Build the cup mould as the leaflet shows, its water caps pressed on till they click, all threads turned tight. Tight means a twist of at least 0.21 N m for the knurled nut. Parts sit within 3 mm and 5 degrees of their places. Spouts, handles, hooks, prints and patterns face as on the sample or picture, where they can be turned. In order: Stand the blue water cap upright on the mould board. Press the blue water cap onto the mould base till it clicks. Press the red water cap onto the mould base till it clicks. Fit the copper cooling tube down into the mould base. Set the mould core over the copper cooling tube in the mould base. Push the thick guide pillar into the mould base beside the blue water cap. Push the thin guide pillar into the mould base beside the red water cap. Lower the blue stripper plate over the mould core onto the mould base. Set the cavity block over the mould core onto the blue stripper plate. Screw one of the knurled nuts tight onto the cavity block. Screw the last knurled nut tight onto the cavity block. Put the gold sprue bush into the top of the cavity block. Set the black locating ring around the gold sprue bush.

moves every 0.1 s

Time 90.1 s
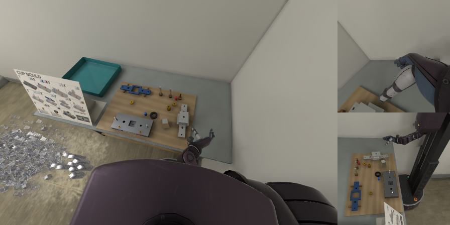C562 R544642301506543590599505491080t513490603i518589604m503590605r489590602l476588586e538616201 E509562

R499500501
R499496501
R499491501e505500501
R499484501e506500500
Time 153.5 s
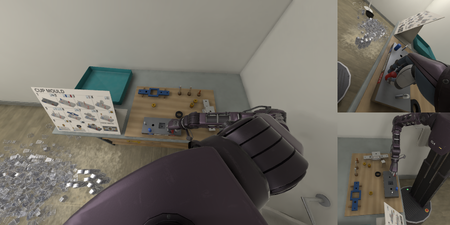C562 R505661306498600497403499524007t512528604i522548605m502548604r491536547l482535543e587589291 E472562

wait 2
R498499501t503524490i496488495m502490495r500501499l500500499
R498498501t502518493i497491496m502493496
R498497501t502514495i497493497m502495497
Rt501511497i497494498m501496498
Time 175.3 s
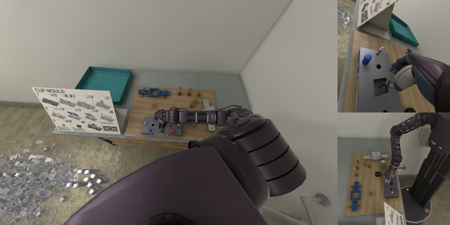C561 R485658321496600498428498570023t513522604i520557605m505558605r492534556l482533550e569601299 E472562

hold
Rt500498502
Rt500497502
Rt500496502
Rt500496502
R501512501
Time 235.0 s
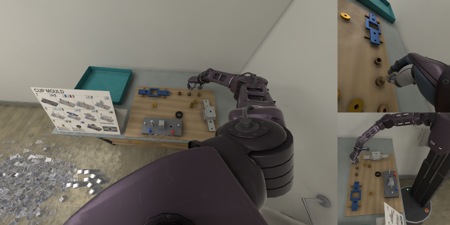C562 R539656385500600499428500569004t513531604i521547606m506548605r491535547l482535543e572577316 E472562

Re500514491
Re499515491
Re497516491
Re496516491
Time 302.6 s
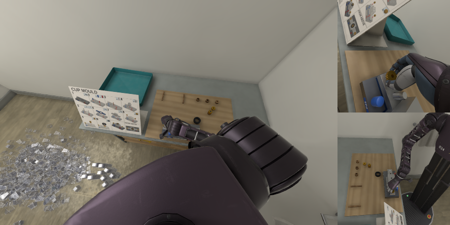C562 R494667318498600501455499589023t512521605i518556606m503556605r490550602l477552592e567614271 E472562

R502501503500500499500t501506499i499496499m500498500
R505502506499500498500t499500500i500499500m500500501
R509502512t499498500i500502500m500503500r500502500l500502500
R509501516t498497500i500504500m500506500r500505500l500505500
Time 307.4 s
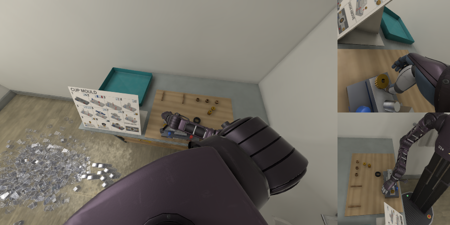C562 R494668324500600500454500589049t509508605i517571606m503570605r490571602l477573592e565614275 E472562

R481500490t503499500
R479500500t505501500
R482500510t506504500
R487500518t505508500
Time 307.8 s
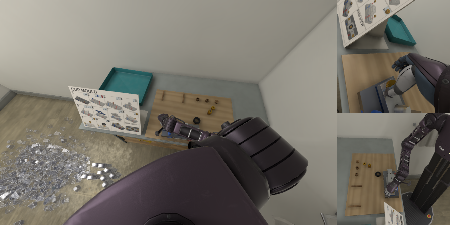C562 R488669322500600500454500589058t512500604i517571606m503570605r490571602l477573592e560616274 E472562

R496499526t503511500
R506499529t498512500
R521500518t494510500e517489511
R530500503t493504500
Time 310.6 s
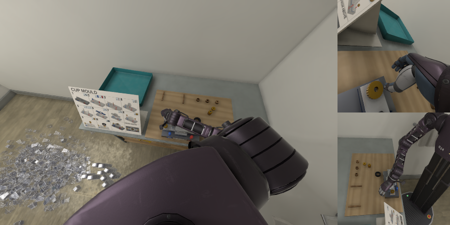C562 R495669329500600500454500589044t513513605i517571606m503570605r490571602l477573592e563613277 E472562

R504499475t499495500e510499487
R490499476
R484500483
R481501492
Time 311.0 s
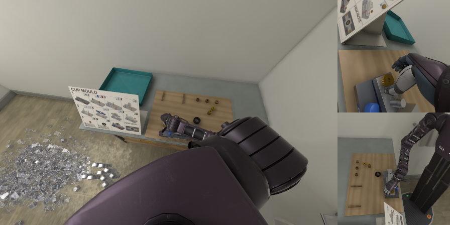C562 R492669321500600500454500589052t509505604i517571606m503570605r490571602l477573592e564614273 E472562

R480500501t505501500
R483500510t505504500
R488500518t505508501
R497500526t502510500
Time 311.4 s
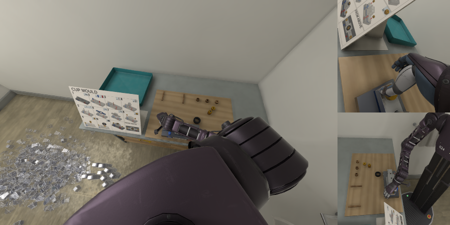C562 R487669325500600500454500589056t519501604i517571606m503570605r490571602l477573592e559616276 E472562

R507500529t498512500
R522500519t493511500
R531500502t491505500
R521500484t496499500
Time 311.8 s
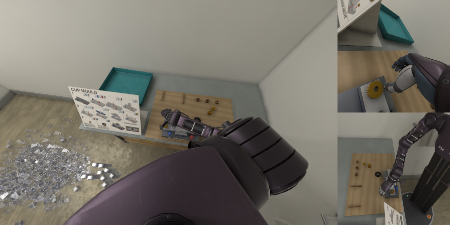C562 R495669329500600500454500589044t513513604i517571606m503570605r490571602l477573592e563613277 E472562

R504500475t499496500
R489500476t500495500
R484500483
R481500492
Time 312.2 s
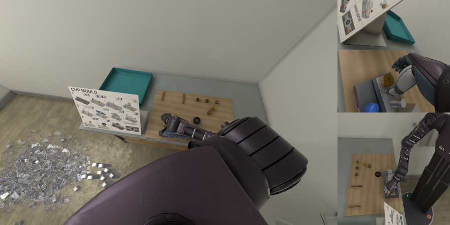C562 R493669322500600500454500589051t508507604i517571606m503570605r490571602l477573592e564615273 E472562

R480500500t505501501e485506505
R482499510t506503501
R488500519t506507501
R496500527t503510501
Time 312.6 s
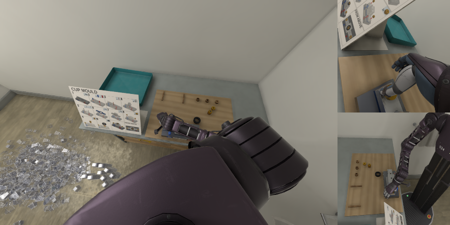C562 R487669325500600500454500589058t519500604i517571606m503570605r490571602l477573592e559616276 E472562

R507500529t499513500
R521500519t494512500
R531500502t492506500
R521500484t495499500
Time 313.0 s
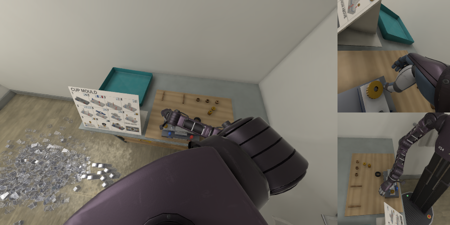C562 R494669330500600500455500589045t515513605i517571606m503570605r490571602l477573592e564613277 E472562

R504499475t497496500
R489500476t499495500
R484500483t500496500
R481500492
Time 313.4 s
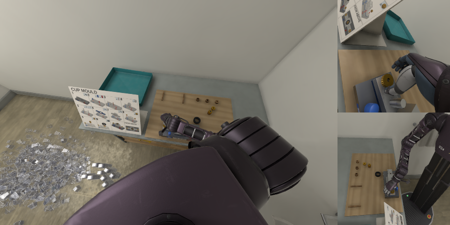C562 R492669321500600500454500589052t508506604i517571606m503570605r490571602l477573592e564615273 E472562

R480500500t506500500
R482500510t506504500
R488500519t505507500
R497500526t502509501
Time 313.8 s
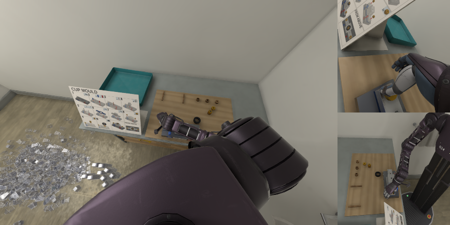C562 R487669325500600500454500589054t518503604i517571606m503570605r490571602l477573592e559617275 E472562

R507500529t497510500
R521500520t493508500e516489513
R531500504t491505500
R528500485t496499500
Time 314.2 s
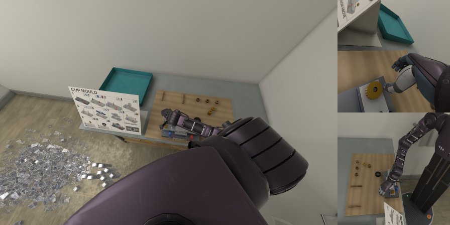C562 R495669330500600500454500589046t513512604i517571606m503570605r490571602l477573592e563613278 E472562

R516499472t498497500
R498499467t500496500
R485499471500498500500t500497500
R485499482500487500500
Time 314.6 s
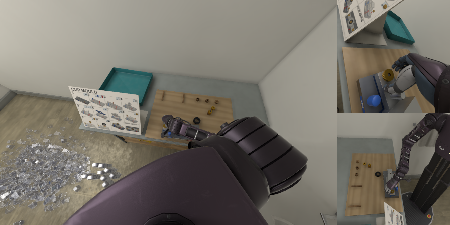C562 R494669319500600500452500588049t513509604i517571606m503570605r490571602l477573592e567614271 E472562

R493500493500474499500
R499500499500466499500
R500500501500466500500
R500500501500478501500
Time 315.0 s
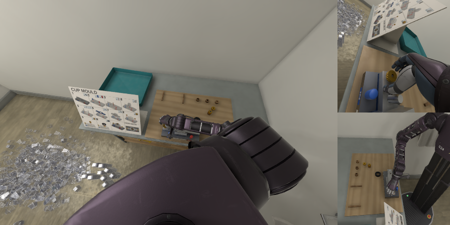C562 R494669317500600501421500561049t513508604i517571606m503570605r490571602l477573592e573607282 E472562

R499500500500490500500
hold
hold
hold
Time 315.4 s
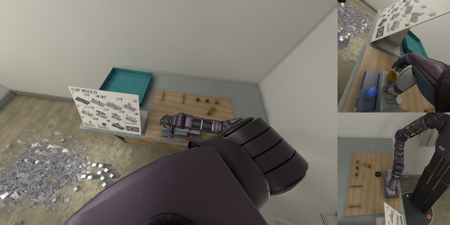C562 R494669318500600501418500557049t513508604i517571606m503570605r490571602l477573592e574605285 E472562

hold
hold
hold
R498499500
hold
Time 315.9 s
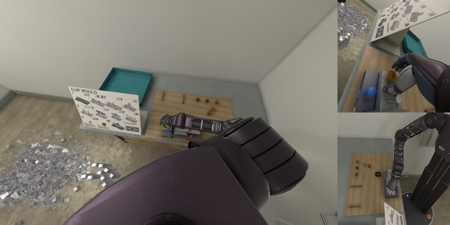C562 R494669318500600501418500557049t513508604i517571606m503570605r490571602l477573592e574605285 E472562

hold
hold
R499500500
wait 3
Rt500505500i500496500m500495500r500495500l500496500
hold
Rt500505500i500496500m500495500r500495500
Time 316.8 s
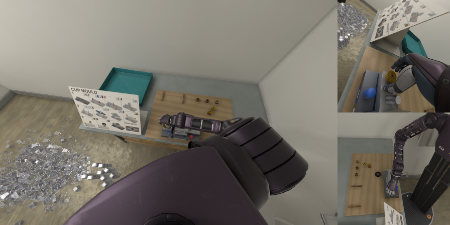C562 R493668318500600501418500557044t513511604i517568606m503567606r490567602l477570592e574605285 E472562

Rt500504500i500495500m500495500r500495500l500497500
Rt500504500i500495500m500495500r500495500l500497500
Rt500504500i500494500m500495500r500495500l500497500
Rt500504500i500494500m500494500r500495500l500497500
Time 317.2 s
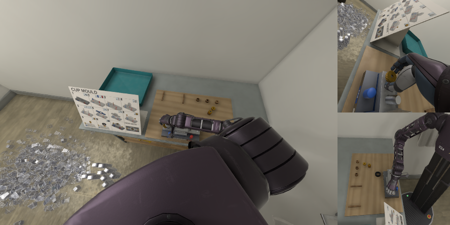C562 R493668318500600501418500557033t513516604i517562606m503561605r490562602l477566592e574605285 E472562

Rt500504500i500493500m500494500r500495500l500497500
Rt500504500i500493500m500494500r500495500l500497500
Rt500499500i500493500m500494500r500495500l500497500
Rt500499500i500498500m500494500r500495500l500497500
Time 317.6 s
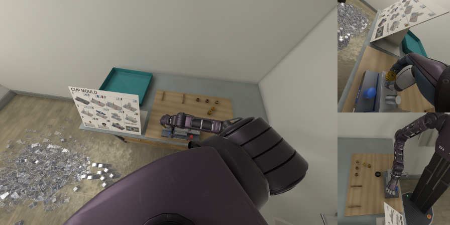C562 R493668318500600501418500557025t513518605i517556606m503555606r490556602l477563592e574605285 E472562

Rt501511498i500493498m500497499r500493500l499488500
R500501499t502524493i500488495m500496497
Rt503532488i499484494m501494496
Rt503530489i499484494m501493496
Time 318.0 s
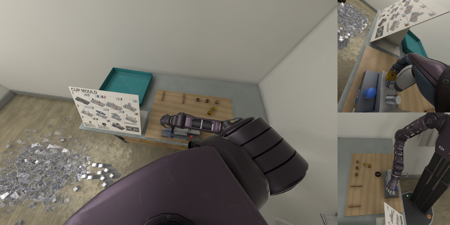C562 R494669318500600501418500557022t512520604i518556606m503555605r490549602l476552592e574605285 E472562

Ri499482494m501491497r500499500l501498500
hold
hold
R499500500500509500500
R499500500500518500500
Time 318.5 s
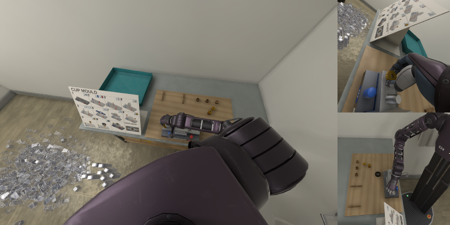C562 R494669318500600501420500560022t512521604i518556606m504555605r490548602l477550592e573606284 E472562

R499500500500523500500e490516476
R499500501500524500500
R499500501500524500500
R499500501500524500500t507528490m500490496
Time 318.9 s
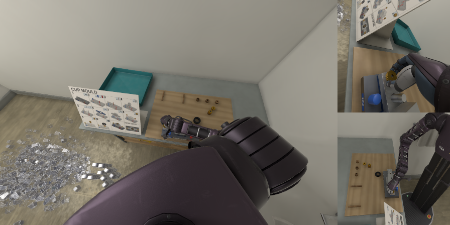C562 R494668318500600500443500582022t511521604i518555606m504555606r490548602l477550592e569612274 E472562

R499500501500523500500
R499500501500523500500
R499500500500523499500
R499500500500522499500
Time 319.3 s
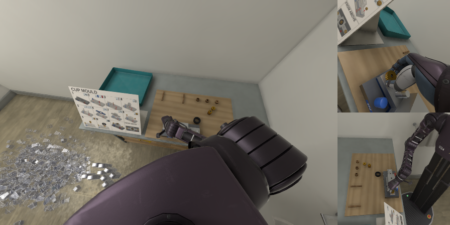C562 R494668318500600500471500596022t513520604i518556606m503554605r490548602l477550592e561617265 E472562

R499500500500515499500
hold
hold
hold
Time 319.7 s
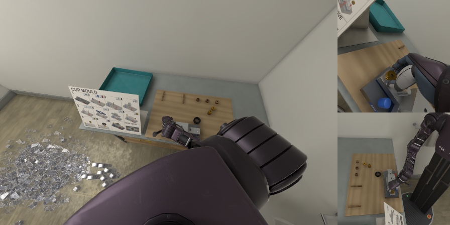C562 R494668318500600500484500599022t513520604i518556606m503554605r490548602l477550592e557619261 E472562

R498500500500495500500t502515496i499490497m500495498
R498500500500488500500t499500500i500499500m500499500
R498500500500472500500t500498500i500502500m500502500r500502500l500502500e529486527
R498500500500458500500t500496500i500504500m500505500r500505500l500505500
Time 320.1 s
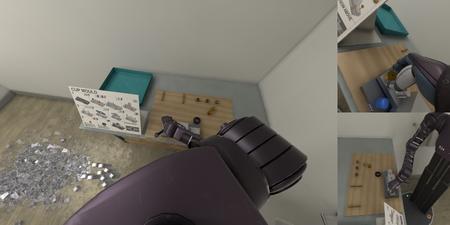C562 R494668318500600500474500596024t513519605i517556606m503555606r490548602l477550592e562617266 E472562

R499500499500450500500t500493499i500509499m500510499r500512500l500511500
R499500499500450500500t500494500m500509500r500511500l499514500
R500500499499467500500t500497500i500505500m500506500r500511500l500512499
R500500500499486501500t500501500i500501500m500501500
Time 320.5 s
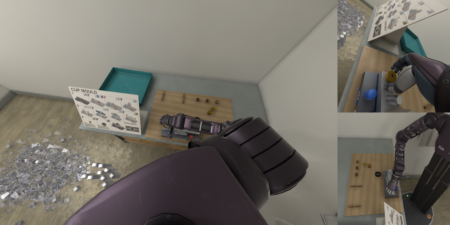C562 R493669318501600501419500559040t513512604i518565605m503565605r490561602l477564592e573606284 E472562

Rt500502500
R499499498500499500500t500502500i500499500
R499500499
R499500500
